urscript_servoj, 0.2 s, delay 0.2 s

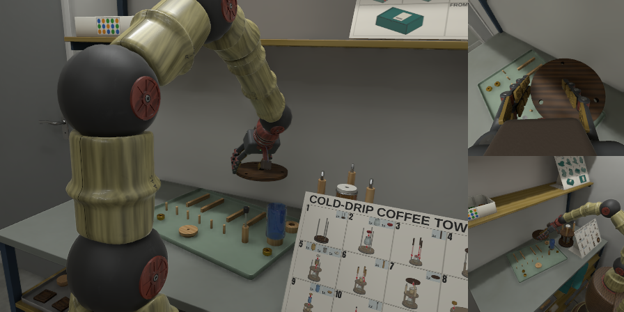R joints 17 2 47 80 67 33 -93, 742 -69 1040, 65 33 -69, 41 -91 -5, 74. Torso joints 186. Base. Camera -361 -225 1397, 94 17 -28, 19 -98 2
servoj([0.2938, 0.0277, 0.8221, 1.3886, 1.1695, 0.5766, -1.6148])
rq_move(112)
set_torso([0.186])
set_base([0.000, 0.000, 0.0000])

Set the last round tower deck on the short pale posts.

servoj([0.3817, -0.1045, 0.7394, 1.5371, 1.0596, 0.4961, -1.3880])
rq_move(128)
